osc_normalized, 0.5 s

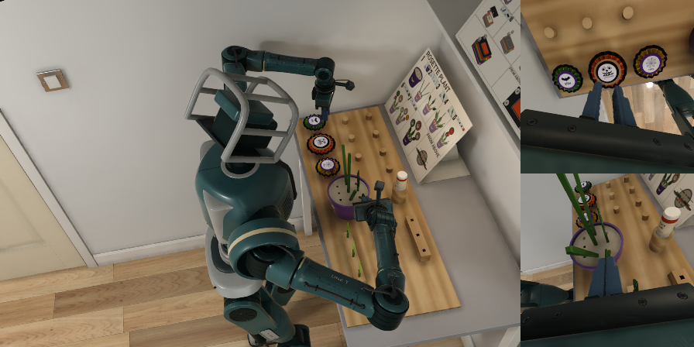R 390 60 187, 4 81 -58, 100 -5 0, 0. L 353 452 201, 0 0 -100, -43 -90 0, 18. Base. Camera 49 -960 1609, 2 65 -76, 98 -15 -10

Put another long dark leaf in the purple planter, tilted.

[0.004, 0.048, -0.053, 0.000, 0.000, 0.000, 1.00, 0.000, 0.000, 0.000, 0.000, 0.000, 0.000, 0.67, 0.000, 0.000, 0.000]
